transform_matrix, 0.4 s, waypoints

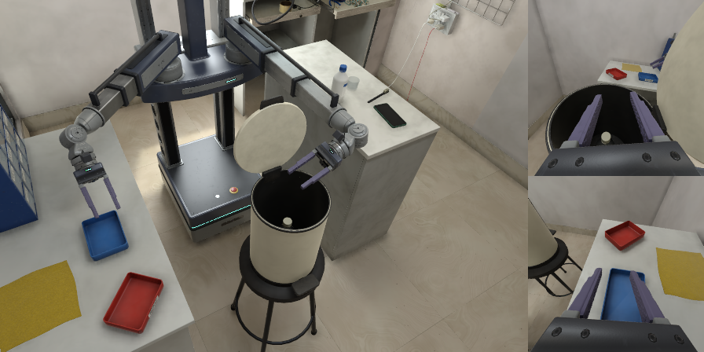R 622 -558 128, 79 7 -62, 8 -100 0, 52. L 834 -26 215, 10 -96 -25, -97 -15 19, 52. Camera 1423 -504 1028, -58 35 -73, 48 88 4
right matrix: 0.613 0.083 0.785 0.622 0.050 -0.997 0.066 -0.558 0.788 -0.002 -0.616 0.128; gripper: 0.052
left matrix: 0.225 -0.969 0.097 0.834 -0.225 -0.149 -0.963 -0.026 0.948 0.195 -0.252 0.215; gripper: 0.052

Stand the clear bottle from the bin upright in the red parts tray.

right matrix: 0.614 0.083 0.785 0.622 0.050 -0.997 0.066 -0.558 0.788 -0.002 -0.616 0.129
left matrix: 0.021 -0.999 0.029 0.850 -0.517 -0.036 -0.855 -0.065 0.856 0.003 -0.517 0.152
